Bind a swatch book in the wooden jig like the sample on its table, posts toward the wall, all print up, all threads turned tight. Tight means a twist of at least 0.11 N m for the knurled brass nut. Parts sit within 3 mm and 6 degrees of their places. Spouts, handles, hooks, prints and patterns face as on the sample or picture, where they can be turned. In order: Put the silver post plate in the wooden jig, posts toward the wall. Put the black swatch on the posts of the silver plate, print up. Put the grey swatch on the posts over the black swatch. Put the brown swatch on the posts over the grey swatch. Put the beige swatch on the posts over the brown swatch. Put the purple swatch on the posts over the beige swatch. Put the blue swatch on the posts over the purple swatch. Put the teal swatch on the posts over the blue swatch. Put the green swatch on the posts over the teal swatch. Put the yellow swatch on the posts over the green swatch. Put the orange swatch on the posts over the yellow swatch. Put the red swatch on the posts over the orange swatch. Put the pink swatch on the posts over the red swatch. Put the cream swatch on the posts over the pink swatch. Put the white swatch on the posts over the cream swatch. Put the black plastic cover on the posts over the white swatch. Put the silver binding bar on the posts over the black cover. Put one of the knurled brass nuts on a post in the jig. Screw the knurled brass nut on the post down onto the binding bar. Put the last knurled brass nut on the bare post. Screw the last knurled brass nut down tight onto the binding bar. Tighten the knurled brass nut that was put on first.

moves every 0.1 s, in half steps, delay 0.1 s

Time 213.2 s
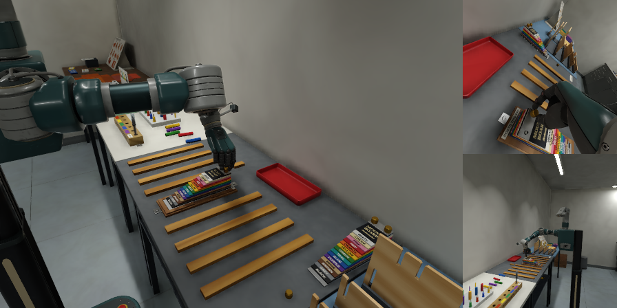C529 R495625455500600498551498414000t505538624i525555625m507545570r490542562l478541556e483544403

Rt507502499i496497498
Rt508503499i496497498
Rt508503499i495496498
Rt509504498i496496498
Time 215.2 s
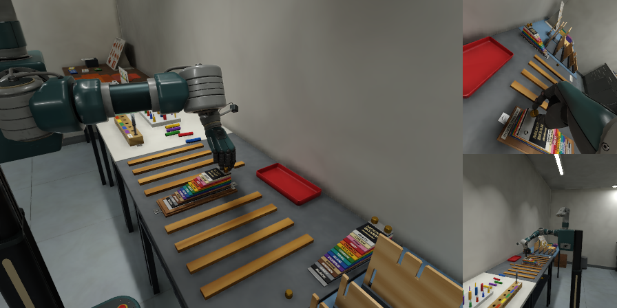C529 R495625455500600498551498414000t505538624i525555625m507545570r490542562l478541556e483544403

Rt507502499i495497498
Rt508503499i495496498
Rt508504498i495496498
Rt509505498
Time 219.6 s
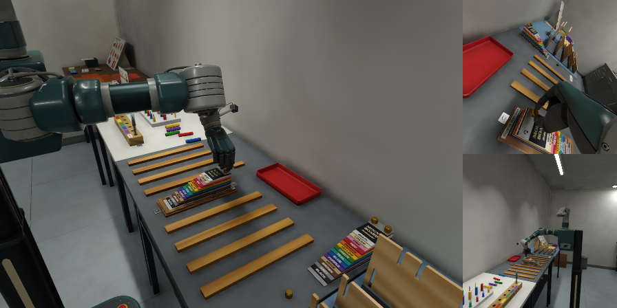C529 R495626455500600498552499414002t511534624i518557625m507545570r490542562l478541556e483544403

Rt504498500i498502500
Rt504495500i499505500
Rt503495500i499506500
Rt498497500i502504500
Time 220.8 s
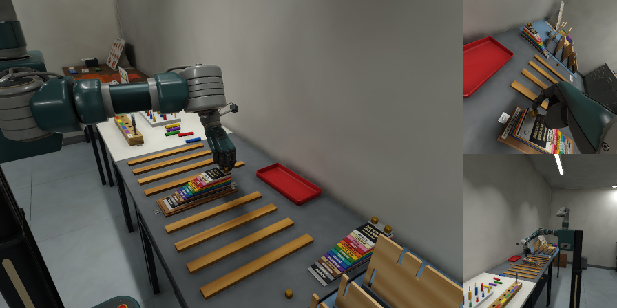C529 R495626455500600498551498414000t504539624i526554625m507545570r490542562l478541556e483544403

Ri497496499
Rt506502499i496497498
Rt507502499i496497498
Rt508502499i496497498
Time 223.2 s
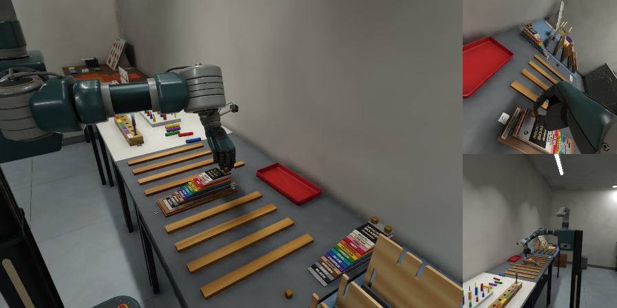C529 R495625455500600498551498414000t507537624i523556625m507545570r490542562l478541556e483544403

Rt508504498i495496498
Rt508505498
hold
Rt504504499i500497499
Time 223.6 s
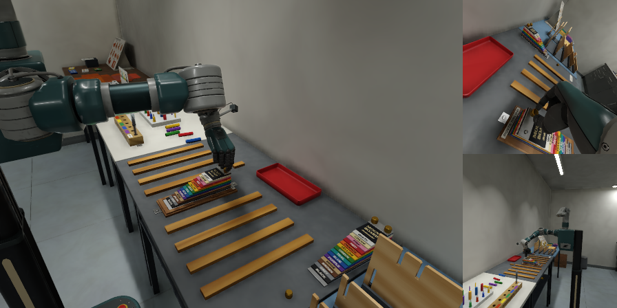C529 R495626455500600498552499414003t513533624i516557625m507545570r490542562l478541556e483544403

Rt503499500i500502500
Rt502495500i499506500
hold
hold
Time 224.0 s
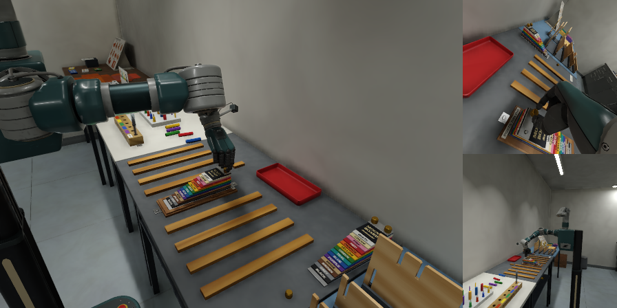C529 R495626455500600498552499414006t514531624i516560625m507545570r490542562l478541556e483544403

hold
Rt499499500i500501500
Rt500501500
Rt500500501m500500502r500500501
Ri499501501m499499504r499500502l500500502
Ri500501501
Rt500499500i500502501m499499503r500500502
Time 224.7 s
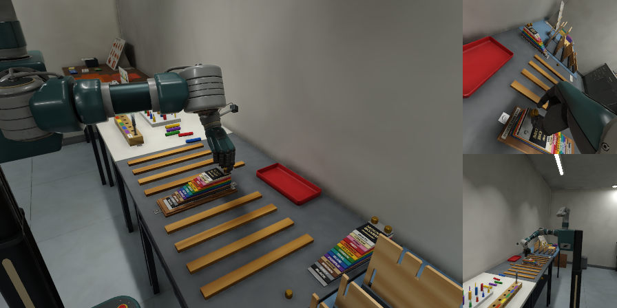C529 R495626455500600498551498414011t515528624i515564625m507544571r490542563l478541556e483544403

R497502499r500499501l500499501
R497504499m500500501r500499501
Rr500499501
Rl501499501
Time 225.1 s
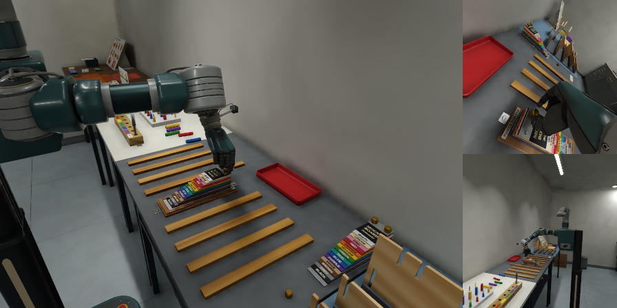C529 R495626455500600498551498414012t515527624i515566626m506543574r490541565l478540558e483544403

R497500502
hold
Rt500504500i500495500
Rt500505500i500494500
Rt500505500i500493500
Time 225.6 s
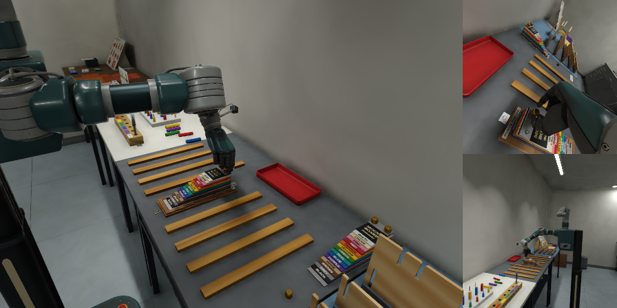C529 R495626455500600498551498414011t515528624i515566626m506543574r490541566l479539559e483545403

Rt501500500i501493500
Rt500499500i501493500
Rt500504499i501495498m500500499
Rt500507499m500500497r500500498l500500498
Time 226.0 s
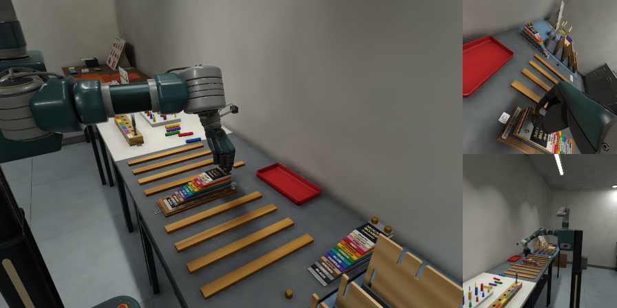C529 R495626455500600498551498414006t515530625i516560627m506543574r490541566l479539559e483545403

Rr500500497
Rm500500497l500500497
Rm500500497r500500497l500501498
Ri501495499m500500497
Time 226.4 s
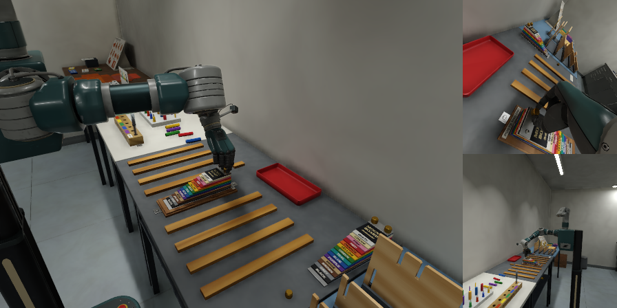C529 R495626455500600498551499414005t515532625i516559626m506543572r490541564l479539557e483545403

hold
Rt501505498m500500498r500501499l501500499
Rr500501499
Ri500495498
Rr500500499
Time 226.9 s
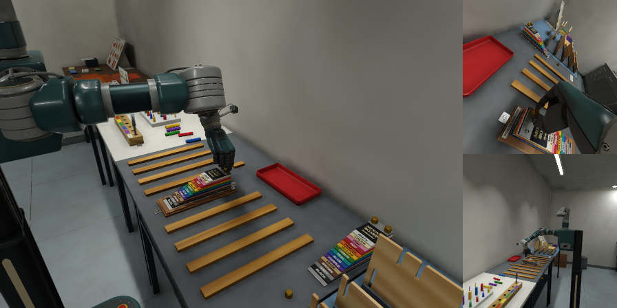C529 R495627455500600498551499414005t515531624i516559626m506544568r490541561l479540555e483545403

Rt501506499l500500499
Rm500500499
hold
Rr500501499
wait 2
Rt501504499m500500501r500500501l500500501
Rt500497500i500503500m500500502r500499502l500500502
Rt499495500i501505500m500500503r500499503
Rt495497500i504504500m500500503r500499503l500500502
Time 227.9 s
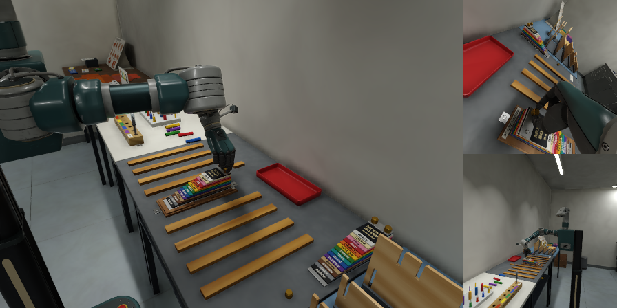C529 R495627455500600498551499414006t515531625i516559625m506544568r490541560l478540555e483545403

Rt491500500i509500500m500500503l501500502
Rt488505500i511496500r500500502
Rt490506500i509494500m500500502l500500502
Rt496507500i503493500r500500502
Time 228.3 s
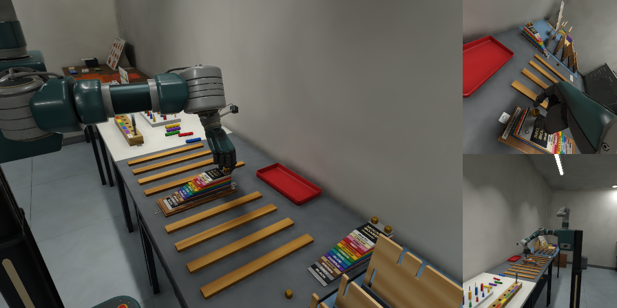C529 R495626455500600498551498414007t504530625i526560626m506544572r490541564l479540557e483545403

Rt503508500i498492499
Rt507508499i495492498m500500501
Rt508505500
hold
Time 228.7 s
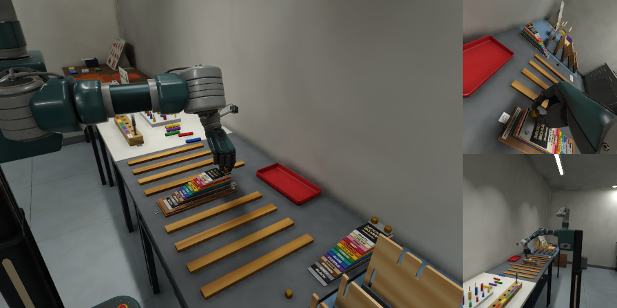C529 R495626455500600498551498414000t504538624i526554625m506544573r490541565l478540559e483545403

Rt506502500i496496499r500500501l501500501
Rt507502499i496496498
Rt508502499i495496498m500501501
Rt508503498i495496497
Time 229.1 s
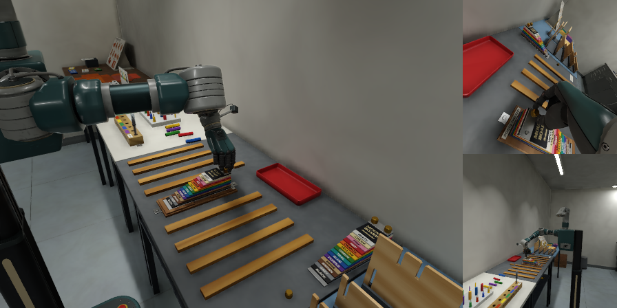C529 R495626455500600498551498414000t506536625i523556626m506544573r490540566l479540559e483545403

Rt508504499i495495498
Rt508505498i496495498
Rt507506498
Rt504499500i499501500
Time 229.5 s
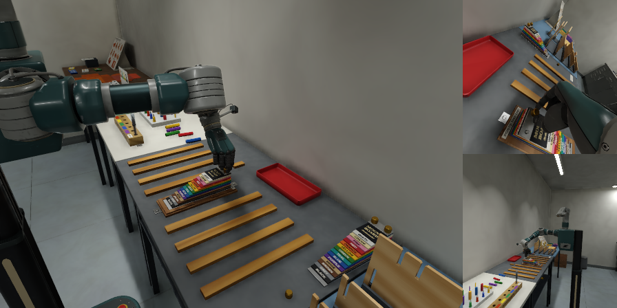C529 R495627455500600498552498414004t512532625i516558626m506545574r490541566l479540560e483545403

Rt503497500i499504500
Rt503495500i500505500
Rt499497500i501504500
Rt493499500i507501500
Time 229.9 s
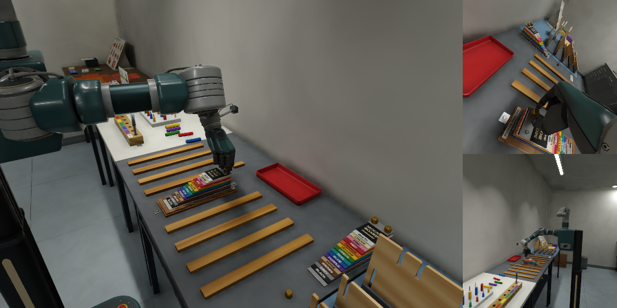C529 R495626455500600498552498414009t515529625i515561626m506545575r490541566l479540560e483545403

Rt488503500i511497500
Rt487506500i511494500
Rt493507500i506493500
Rt500508500i500493499
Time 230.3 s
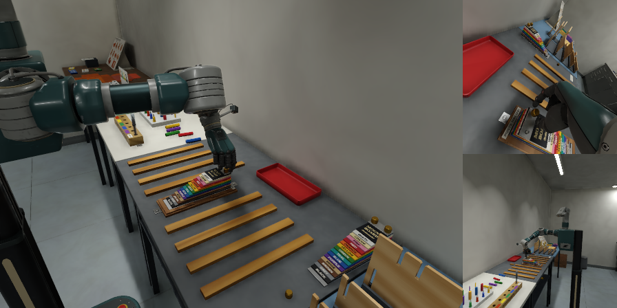C529 R495626455500600498551499414006t502531625i528559626m506545575r490541566l479540560e483545403

Rt506509499i496492498
Rt506508499i495492498
Rt506503500i496495499
Rt506502500
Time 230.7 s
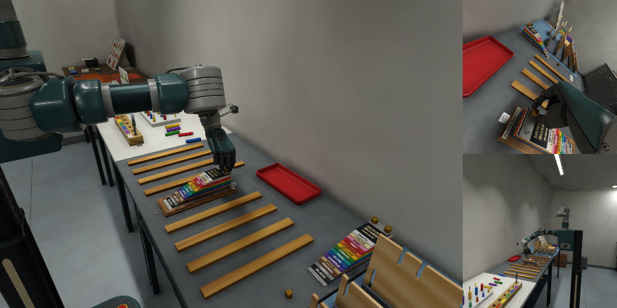C529 R495626455500600498551498414000t504538624i526554626m506545575r490541566l479540560e483545403

Rt507502500i497496498
Rt507502499i496496498
Rt508503498i495496497
Rt509503498i495495497
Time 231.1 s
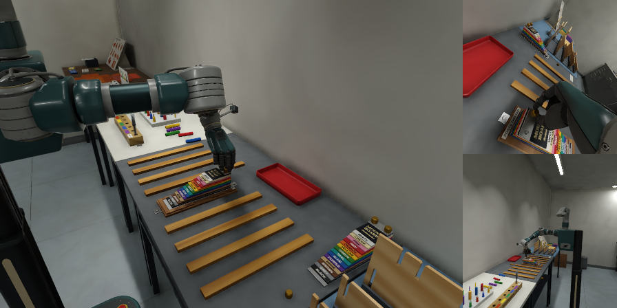C529 R495626455500600498551498414001t507535625i522557626m506545575r490541566l479540560e483545403

Ri495495497
Rt508506498i497494498
Ri499494499
Rt503498500i499503500
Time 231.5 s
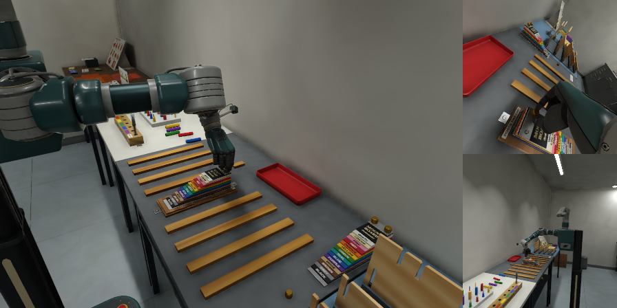C529 R495627455500600498552498414005t513532624i516558625m506545575r490541566l479540560e483545403

Rt502495500i499505500
Rt501495500i500505500
Rt495498500i504503500
Rt490502500i510499500
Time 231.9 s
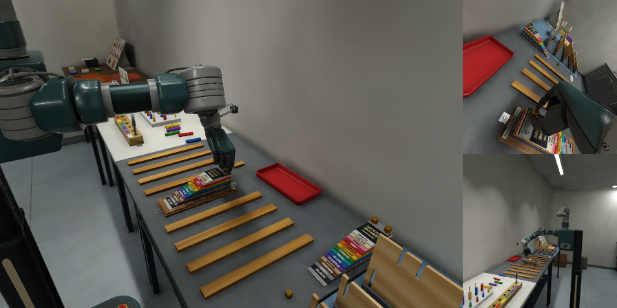C529 R495626455500600498552498414011t515528624i515562625m506545575r490541566l479540560e483545403

Rt487506500i512495500
Rt491507500i509493500
Rt497507500i502493499
Rt503508500i497492499
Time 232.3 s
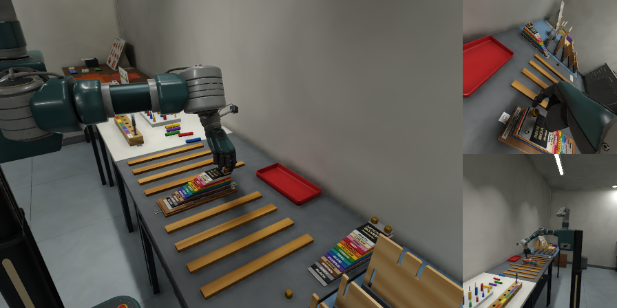C529 R495626455500600498551499414005t502532625i528559626m506545575r490541566l479540560e483545403

Rt506508499i495492498
Rt507504500i496494499
hold
Rt507502500i497496498
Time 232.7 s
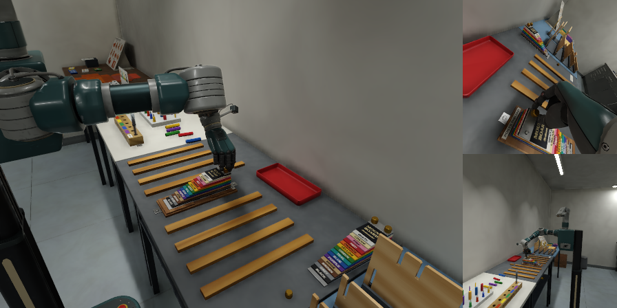C529 R495626455500600498551498414000t505537625i525555626m506545575r490541566l479540560e483545403

Rt507502499i496496498
Rt508503499i495496498
Rt508503498i495496497
Rt508504498i495495497
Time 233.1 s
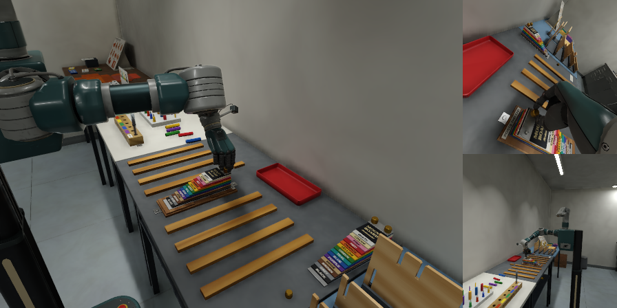C529 R495626455500600498551498414002t508534625i521557626m506545575r490541566l479540560e483545403

Rt508505498
Rt507506498i498494498
Rt504499500i499501500
Rt503496500i499505500
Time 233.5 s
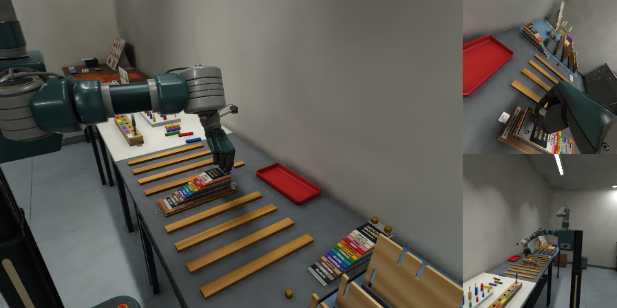C529 R495627455500600498552498414005t513532624i516558625m506545575r490541566l479540560e483545403

Rt502496500i499505500
Rt498497500i502504500
Rt492500500i508500500
Rt488504500i512496500
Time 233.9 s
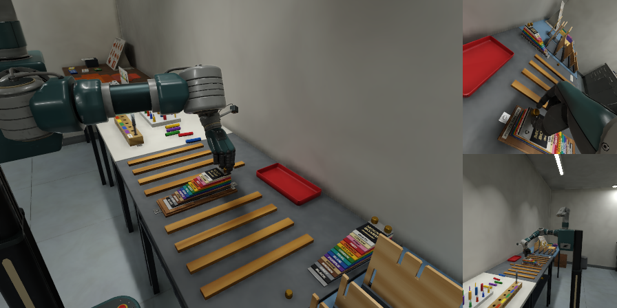C529 R495626455500600498552499414011t515528624i516563625m506545575r490541566l479540560e483545403

Rt488507500i511494500
Rt494507500i505493500
Rt501508500i499493499
Rt506508499i495492498
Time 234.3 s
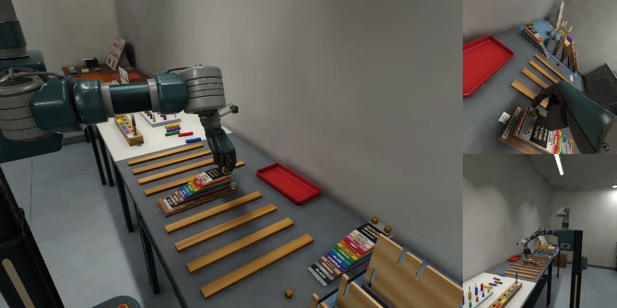C529 R495626455500600498551499414003t502533625i529557625m506545575r490541566l479540560e483545403

Rt507505500
Rt506503500
Rt506502500i497496499
Rt507502499i496496498
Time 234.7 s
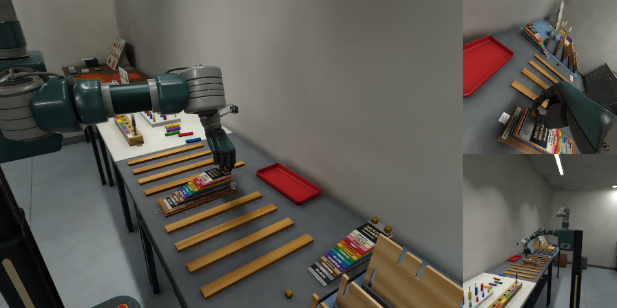C529 R495626455500600498551498414000t505537625i526555625m506545575r490541566l479540560e483545403

Rt507502499i495496498
Rt508503499i495496498
Rt508504499i495495498
Rt509505498i496495498
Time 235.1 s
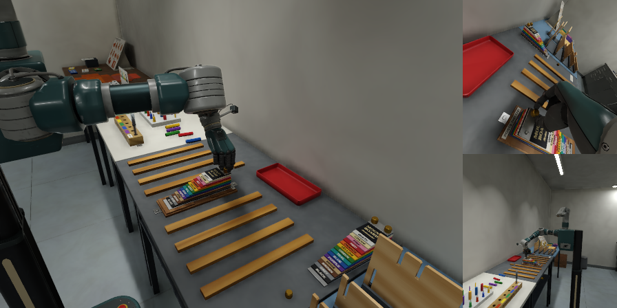C529 R495626455500600498551498414003t509533625i520557626m506545575r490541566l479540560e483545403

hold
Rt504499500i498501500
Rt503497500i499503500
Rt503495500i499505500
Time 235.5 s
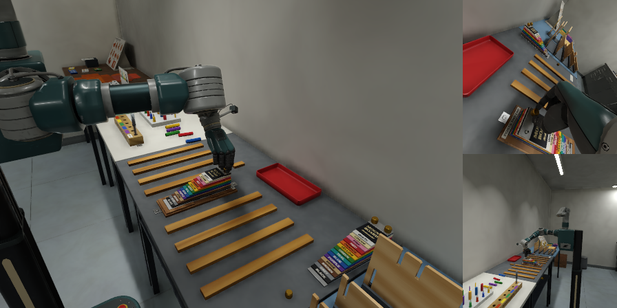C529 R495626455500600498552498414006t514531625i516559626m506545575r490541566l479540560e483545403

Rt500497500i500504500
Rt494499500i506502500
Rt488503500i510498500
Rt487506500i512494500
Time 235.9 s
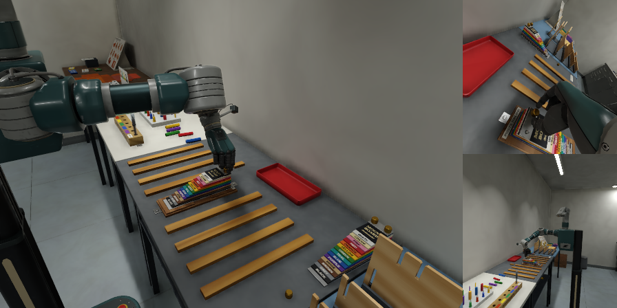C529 R495626455500600498551499414011t512527625i519563626m506545575r490541566l479540560e483545403

Rt492507500i508493500
Rt499508499i502493499
Rt505508499i497492498
Rt507508499i495492498
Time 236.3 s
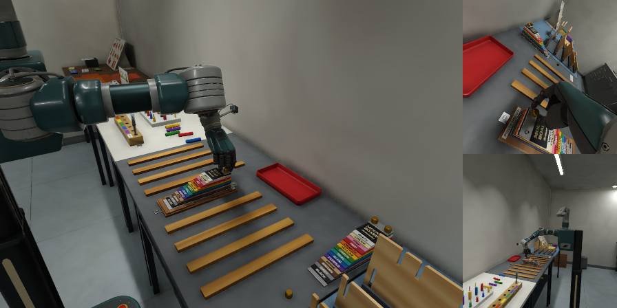C529 R495626455500600498551499414000t503536624i528555625m506545575r490541566l479540560e483545403

Rt506503500i496495499
Ri496496499
Rt506502500i496496498
Rt507502499i495496498
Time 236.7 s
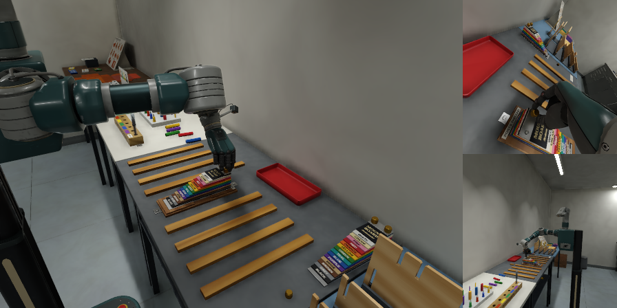C529 R495626455500600498551498414000t506537625i525555626m506545575r490541566l479540560e483545403

Rt508503499i495496498
Rt509503499i495496498
Rt509505498i496495497
Ri497494498
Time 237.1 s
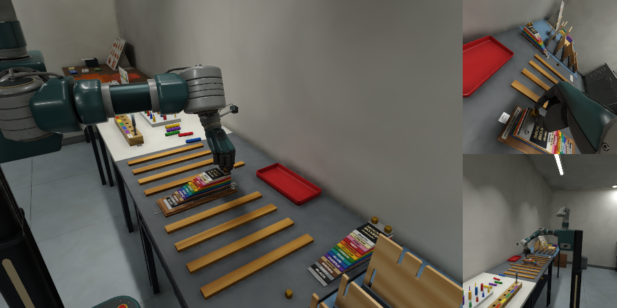C529 R495626455500600498551498414003t510533625i519558626m506545575r490541566l479540560e483545403

Rt507506498
Rt504498500i499502500
Rt503496500i499505500
Rt501496500
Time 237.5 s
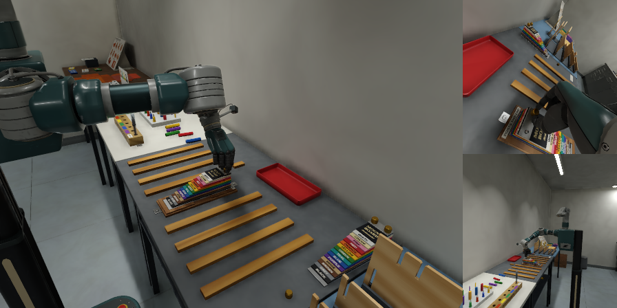C529 R495626455500600498552498414006t514531625i516559626m506545575r490541566l479540560e483545403

Rt496498500i503503500
Rt490501500i509499500
Rt487505500i512496500
Rt489506500i510494500
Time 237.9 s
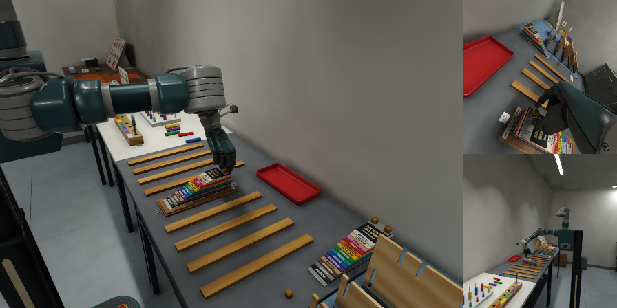C529 R495626455500600498551499414010t509528625i522562626m506545575r490541566l479540560e483545403

Rt496507500i504493499
Rt503508499i498492498
Rt506508499i495492498
Rt507505500
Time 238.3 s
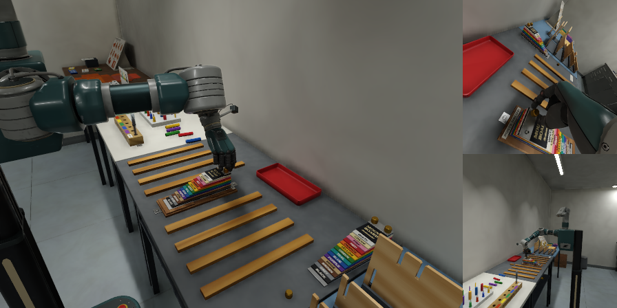C529 R495626455500600498551498414000t504537624i527555625m506545575r490541566l479540560e483545403

Ri496495499
Rt506502500
Rt507502499i496496498
Rt508502499i496496498
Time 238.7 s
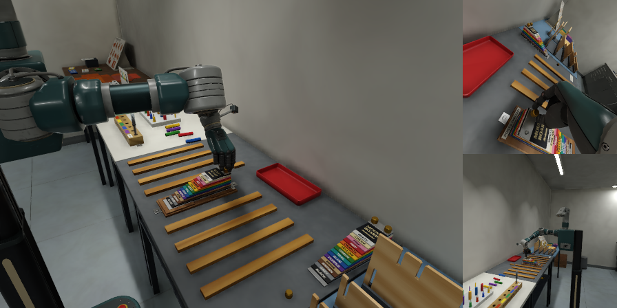C529 R495626455500600498551498414000t506536625i524555626m506545575r490541566l479540560e483545403

Rt508503498i495496497
Rt508504499i495495498
Rt509505498i496495498
hold
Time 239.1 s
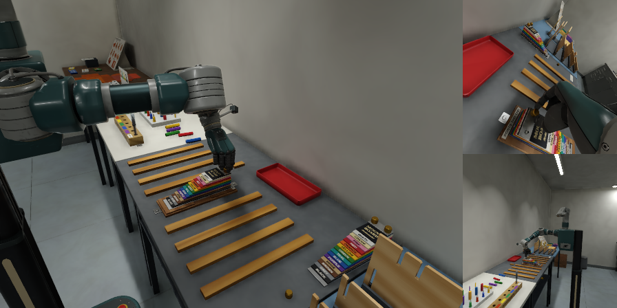C529 R495626455500600498551498414004t511533625i518558626m506545575r490541566l479540560e483545403

Rt504499500i498501500
Rt502497500i499504500
Rt502495500i499505500
Rt499497500i501504500
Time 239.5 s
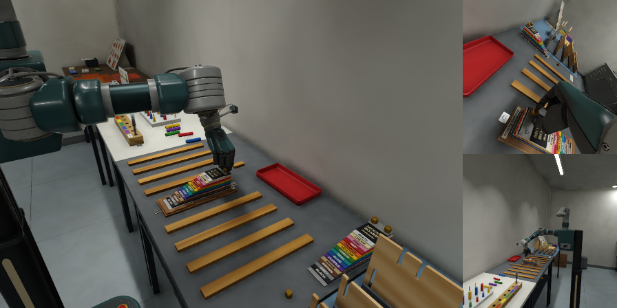C529 R495626455500600498552498414007t514530625i516560626m506545575r490541566l479540560e483545403

R497498499t493499500i507501500
Rt488504500i511497500
Rt487506500i511494500
Rt493507500i506493500
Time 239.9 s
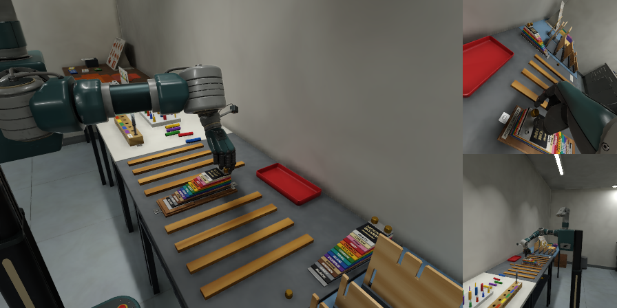C529 R495626455500600498551499414010t509528625i522562626m506545575r490541566l479540560e483545403

Rt500508500i500493499
Rt506508499i496492498
Rt507508499i496492498
Rt506503500i497495499
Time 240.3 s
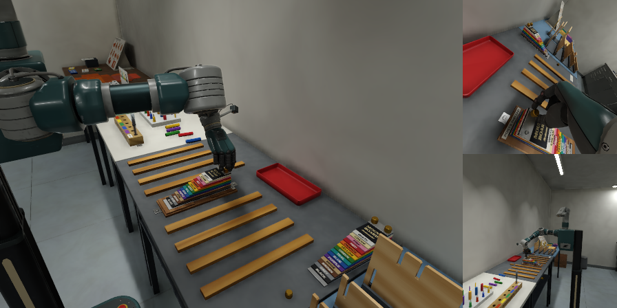C529 R495626455500600498551498414000t504537625i526555625m506545575r490541566l479540560e483545403

Ri497496498
Rt507502499i496496498
Rt507502499i495496498
Rt508502499i495496498
Rt509504499i495496498
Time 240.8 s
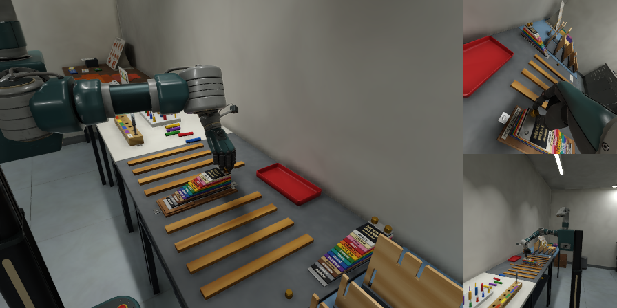C529 R495626455500600498551498414000t507535625i523556626m506545575r490541566l479540560e483545403

Rt509505499i495495498
Rt508506498
hold
Rt503498500i499502500
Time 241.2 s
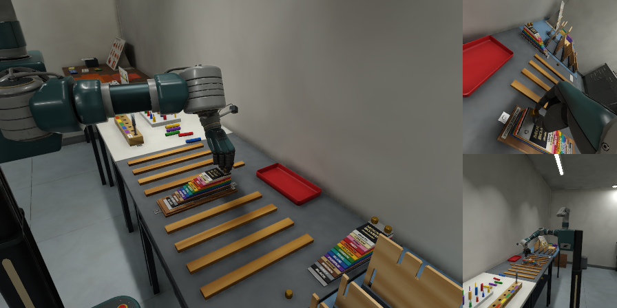C529 R495626455500600498552499414004t513532625i516558626m506545575r490541566l479540560e483545403

Rt502495500i499505500
Rt501495500i500505500
Rt496498500i504503500
Rt490502500i510499500
